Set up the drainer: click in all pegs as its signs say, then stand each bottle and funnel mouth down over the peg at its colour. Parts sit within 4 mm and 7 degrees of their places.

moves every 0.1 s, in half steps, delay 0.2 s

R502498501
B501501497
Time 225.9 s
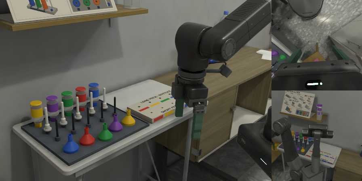C523 R531600432500600500520500402110e602492464

B504504489
B508508477
B512512466
B516516456
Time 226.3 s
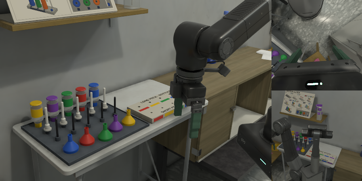C523 R529599433500600500518500402110e601491464

B520519447
B523522438
B526524432
B528525427
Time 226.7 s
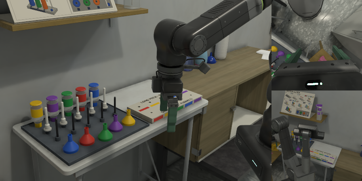C523 R516599442500600500504500400110e593491462

R499500502 B529526423
B529527421
B530527421
B530526422
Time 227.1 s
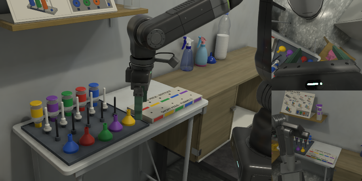C523 R499600458500600500482500402110e579492462

B528525425
B526524430
B523522436
B521520444
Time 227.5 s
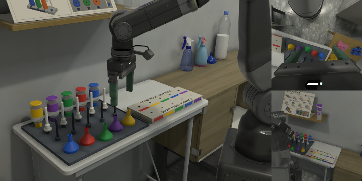C523 R485600479500600500460500408110e564492464

B517517453
B513513463
B509509473
B506505485
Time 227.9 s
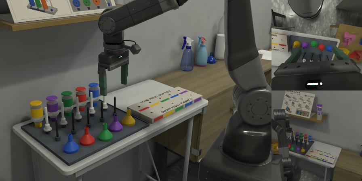C523 R479600495500600500446500416110e553492468

hold
hold
hold
hold
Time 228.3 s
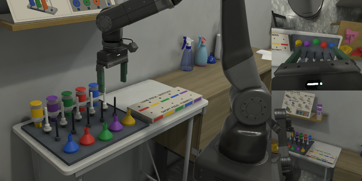C523 R478600500500600500443500418110e550491470

hold
R502502501
R502510501e500512500
R503524499e500526500
R503538499e500538500
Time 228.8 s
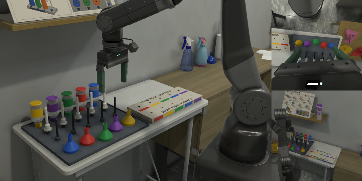C523 R478600500500600500443500418110e550492470

R502548501e496542501
R502548501e496542501
R502542501e498540499
R503538499e500540500
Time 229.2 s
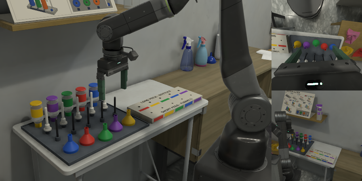C523 R478608500500600500443500418110e550499470

R503538499e500540500
R502536501e500540500
R502538501e500540500
R500538500e500540500
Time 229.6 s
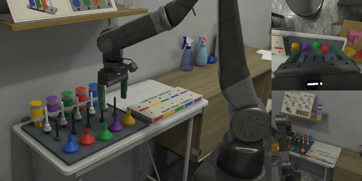C523 R478617499500600500443500418110e550507470

R501540498e500540500
R503538499e502540501
R502528501e507538498
R502514501e507526498
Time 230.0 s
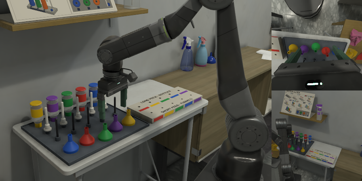C523 R478626499500600500443500418110e549516470

hold
hold
hold
hold
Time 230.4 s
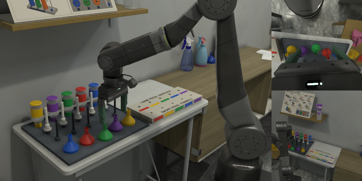C523 R478630499500600500443500418110e551522470

R501496530501502503460
R499494561503506503460
R500492584504510506460
R501494593506510506460
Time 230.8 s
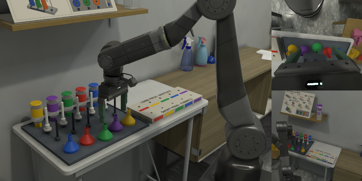C523 R478629504499600501442500419110e550522471

R500492597506512506460
R499492599506512506460
R499492599506512508460
R500494597506512508479
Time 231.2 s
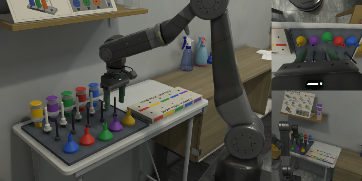C523 R477628524495600504435500424058e548523477

R498496594506510506500
R500498589505506504500
R501502568
R502506545502502501500
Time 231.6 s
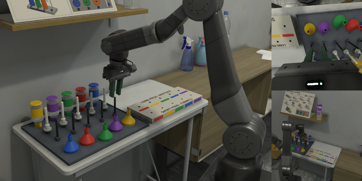C523 R477627545491599509429500429026e545525485

R501504521
hold
hold
hold
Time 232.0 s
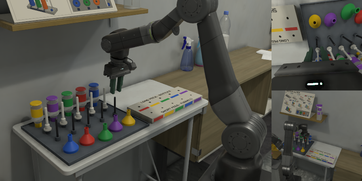C523 R477628553491599510429500430026e543528490

hold
hold
hold
R503498499
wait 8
R497538501
R495576503
R494580504
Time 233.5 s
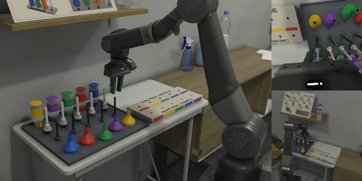C523 R477628553491599510429500430026e543528490

R497556503
R500528500
hold
hold
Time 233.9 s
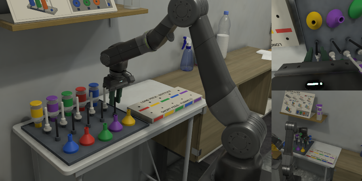C523 R476643554491599510429500430026e536532494

R502500501500500500474
hold
hold
hold
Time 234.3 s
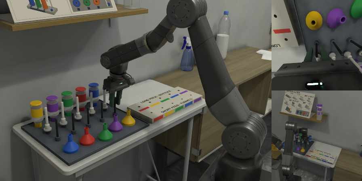C523 R476644554491599510429500430026e536533495

R501498498
hold
hold
hold
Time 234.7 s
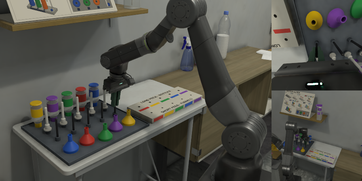C523 R476644554491599510429500430007e535533495

R503482499
R504464501
R522458511
R545460523
R570470536
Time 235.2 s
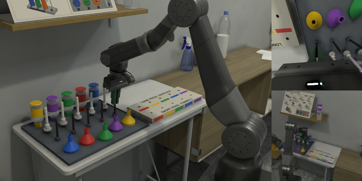C523 R476640554491599510429500430007e537531494

R588478546
R596486553
R596490553
R597494551
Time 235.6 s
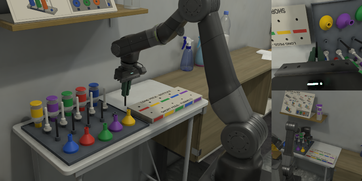C523 R490634561490599509429500430007e546528495

R597492551
R597492551502502501500
R597492551
R597492551
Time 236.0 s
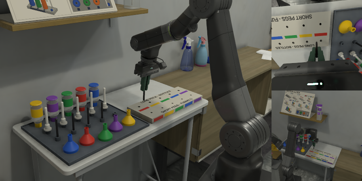C523 R511632573490599509429500430007e555526498

R597492551
R597492551
R597492551
R595494550501502498500
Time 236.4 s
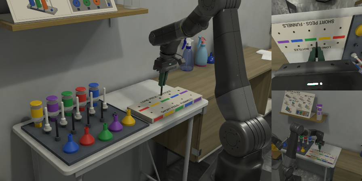C523 R531631584490599510428499430007e562525502

R595494550
R593496550
R589498548
R570506536
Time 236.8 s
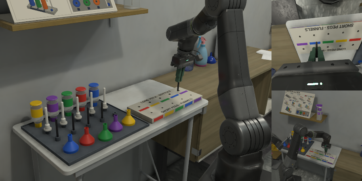C523 R552630595490599510428500431007e569527509

R549510525
R524508510
hold
R499498497
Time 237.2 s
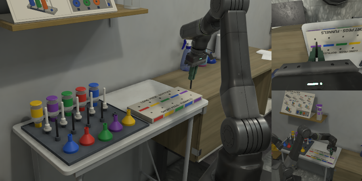C523 R568631604490599510428500431007e574530516

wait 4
R499498497
hold
hold
hold
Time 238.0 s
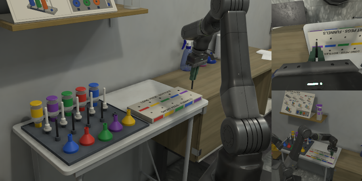C523 R568631604490599510428500431007e574530516

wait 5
R498520499
R496540499
R498540499
R501524498
R499514496
